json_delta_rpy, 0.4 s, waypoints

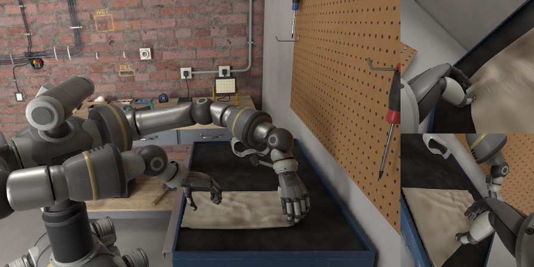R 645 208 61, 9 15 -98, 30 94 18, 43, tips 13 12 105, 18 67 105, 3 67 106, -11 68 102, -23 69 92. L 802 367 14, 4 2 -100, -81 59 -2, 20, tips 13 -25 104, 17 -57 105, 3 -58 105, -11 -54 102, -23 -55 91. Camera 1143 -222 508, -71 61 -36, 67 74 -5

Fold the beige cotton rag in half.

{"right": {"position": {"x": 0.1, "y": 0.5, "z": 0.0}, "thumb": {"thumb_x": 0.6, "thumb_y": -0.3, "thumb_z": 0.2}, "index": {"index_x": 0.0, "index_y": 0.3, "index_z": 0.0}, "middle": {"middle_x": 0.0, "middle_y": -0.1, "middle_z": 0.0}, "ring": {"ring_x": 0.0, "ring_y": -0.2, "ring_z": 0.0}, "little": {"little_x": 0.3, "little_y": 0.9, "little_z": 0.1}}, "left": {"position": {"x": -5.4, "y": 4.9, "z": -2.5}, "rotation": {"roll": -0.3, "pitch": -0.3, "yaw": -2.3}, "grip": 0.41, "thumb": {"thumb_x": -0.1, "thumb_y": 9.6, "thumb_z": 0.4}, "index": {"index_x": 0.0, "index_y": -5.5, "index_z": 0.2}, "middle": {"middle_x": 0.0, "middle_y": -3.3, "middle_z": 0.1}, "ring": {"ring_x": 0.0, "ring_y": -8.2, "ring_z": 0.0}, "little": {"little_x": 0.0, "little_y": -8.2, "little_z": 0.1}}}
